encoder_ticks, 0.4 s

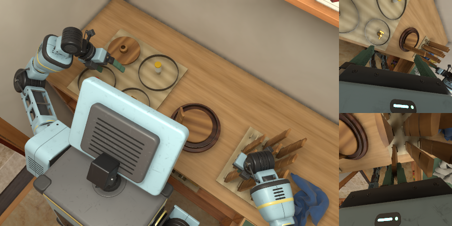R joints 141 69 -122 120 -74 84 47, 378 -334 1088, 0 8 -100, 0 -100 -8, 10. L joints 77 66 -24 118 105 -102 71, 393 310 1217, 25 -42 -87, 26 -84 48, 110. Torso joints 492. Base. Camera 22 -234 2292, 30 21 -93, 57 -82 0
3649,2838,662,3417,1201,2999,2582,10,2920,2794,1777,3387,3244,883,2852,110,492,0,0,2048

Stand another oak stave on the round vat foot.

3679,2827,693,3395,1245,3049,2578,0,2915,2795,1776,3386,3242,885,2850,110,493,0,0,2048
